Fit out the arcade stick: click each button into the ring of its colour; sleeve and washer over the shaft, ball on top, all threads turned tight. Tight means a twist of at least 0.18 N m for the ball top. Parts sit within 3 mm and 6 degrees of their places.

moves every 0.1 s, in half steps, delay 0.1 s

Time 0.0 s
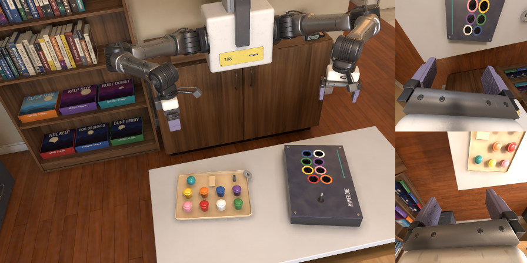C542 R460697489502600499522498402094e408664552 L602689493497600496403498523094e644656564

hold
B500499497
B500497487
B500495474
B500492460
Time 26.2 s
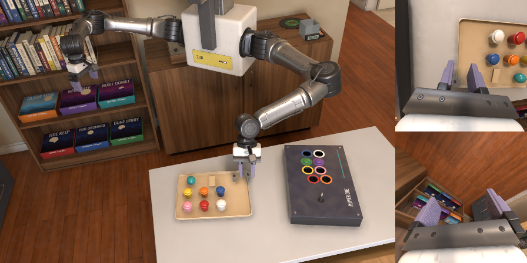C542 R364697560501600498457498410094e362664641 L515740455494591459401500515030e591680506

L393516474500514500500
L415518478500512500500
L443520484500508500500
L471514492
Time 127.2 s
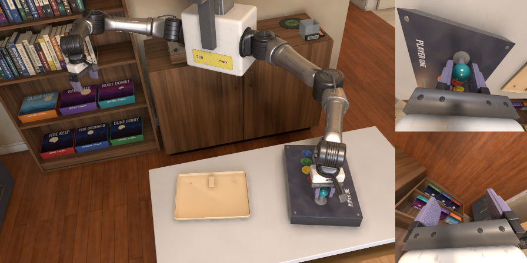C542 R364697560501600498457499410094e362664641 L580738431500600500407500536033e599689510

L498502496500626500500
L498502496500626500500
L496502497500626500500e499496498
L496502497501626502500
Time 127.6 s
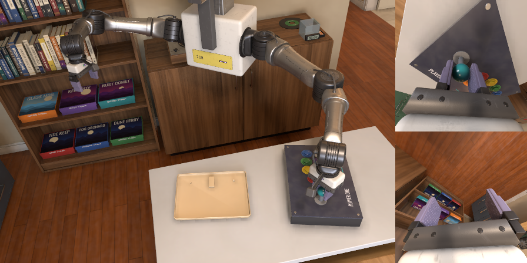C542 R364697560501600498457498410094e362664641 L580738431500600500458500591033e599689510

L496502497501626502500
L496502497500626500500
L496502497500626500500
L497502499501626502500
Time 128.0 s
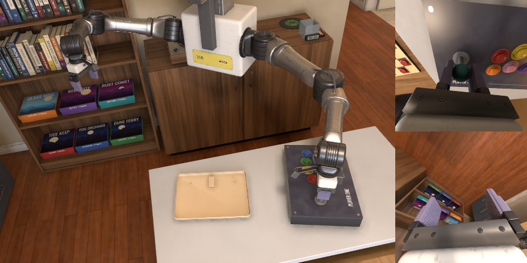C542 R364697560501600498457498410094e362664641 L580738431500600500544500590033e599689510

L497502499501626502500
L497502499500626500500
L497502499500626500500
L497502499500618500500e500496500
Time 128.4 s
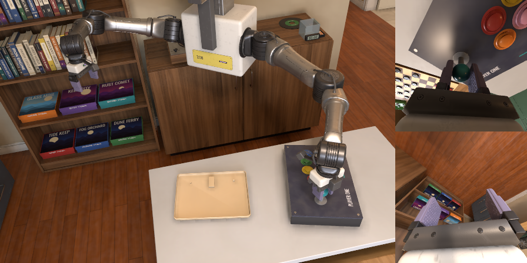C542 R364697560501600498457498410094e362664641 L580738431500600500597500524033e599689510

L497502499500578500500
hold
hold
hold
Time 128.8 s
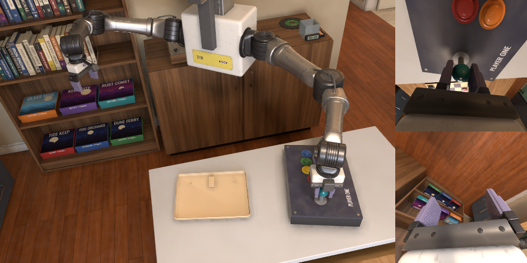C542 R364697560501600498457498410094e362664641 L580738431500600500599500490033e599689510

L500500500
hold
hold
hold
L498500501500500500510
L500500500500500500508
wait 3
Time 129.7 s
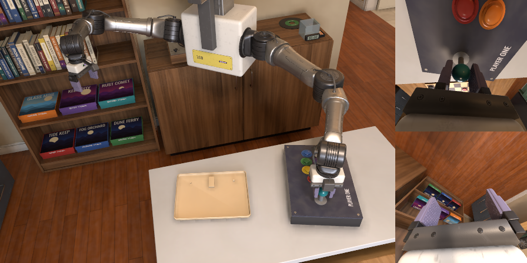C542 R364697560501600498457498410094e362664641 L580738431500600500599500490041e599689510

hold
L498500501500482500500
L497502499500436500500
L499502498500394500500
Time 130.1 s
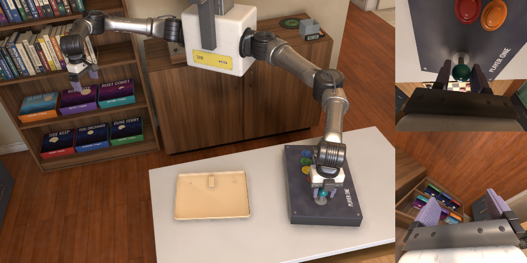C542 R364697560501600498457498410094e362664641 L580739431500600500598500518041e599689510

L499500498500376500500
L500500500500374500500
L500500500500372500500
L501502502500372500500
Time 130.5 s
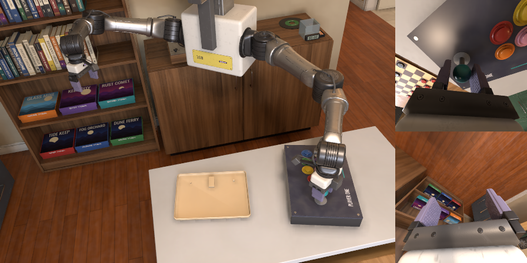C542 R364697560501600498457498410094e362664641 L580738431500600500547500588041e599689510

L500500500500372500500
Re500500500 L500500500500374500500e500494500
L500500500500374500500
L500500500500372500500
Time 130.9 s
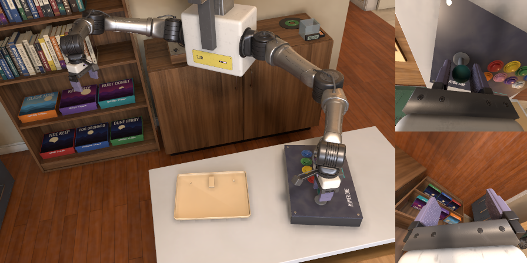C542 R364697560501600498457498410094e362664641 L580739431500600500461500592041e599689510

L500500500500372500500
L500500500500372500500
L500500500500374500500
L500500500500372500500
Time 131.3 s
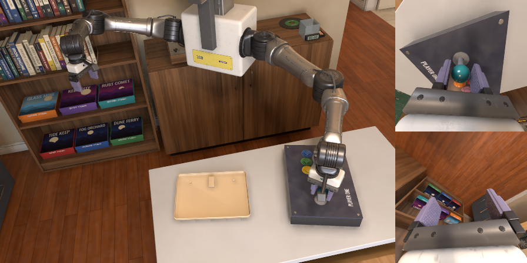C542 R364697560501600498457498410094e362664641 L580739431500600500404500526041e599689510

L500500500500372500500
Re500500500 L500500500500372500500e500494500
L500500500500374500500
L500500500500374500500
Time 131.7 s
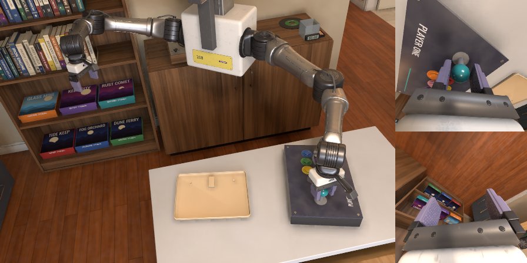C542 R364697560501600498457498410094e362664641 L580739431500600500413500450041e599688510

L500500500500372500500
L500500500500372500500
L500500500500374500500
L500500500500374500500
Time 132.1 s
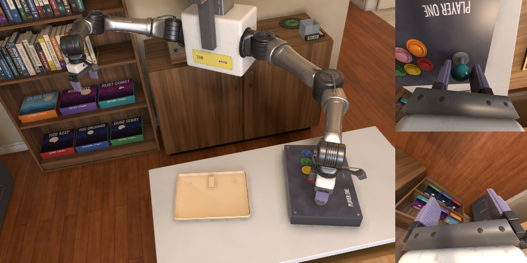C542 R364697560501600498457498410094e362664641 L580739431500600500485500401041e599689510

L500500500500372500500
Re500500500 L500500500501372502500e497494499
L500500500501372502500
L500498500500392500482
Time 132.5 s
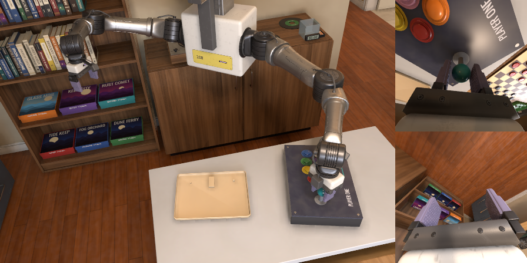C542 R364697560501600498457498410094e362664641 L580739431499600500568500427041e599688510

L500500500502438499500
hold
L500500500500498500500
hold
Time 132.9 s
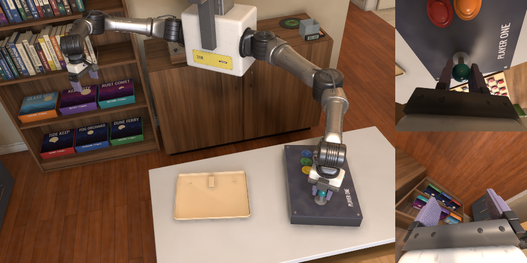C542 R364697560501600498457498410094e362664641 L580739431500600500586500448033e599688510

hold
L500500500500518500500
L498500501500564500500
L500500500500606500500
